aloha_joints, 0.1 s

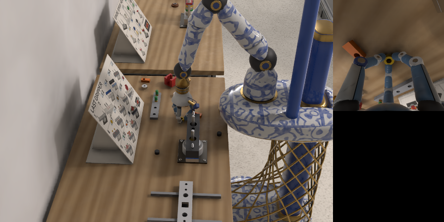R joints -6 33 1 132 -3 15 -6, 393 38 865, 1 -1 -100, 96 26 1, 19, tips 0 -16 146, 16 9 146, -16 9 146. Torso joints 595. Base. Camera 319 1696 2142, 7 -80 -60, -100 -7 -2
[-0.108, 0.569, 0.013, 2.305, -0.052, 0.258, -0.098, 0.13, 0.000, -0.016, 0.146, 0.016, 0.009, 0.146, -0.016, 0.009, 0.146, 0.595, 0.000, 0.000, 0.000]

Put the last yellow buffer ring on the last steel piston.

[-0.106, 0.538, 0.015, 2.310, -0.051, 0.284, -0.099, 0.02, 0.000, 0.002, 0.136, -0.006, -0.004, 0.132, 0.006, -0.002, 0.132, 0.595, 0.000, 0.000, 0.000]
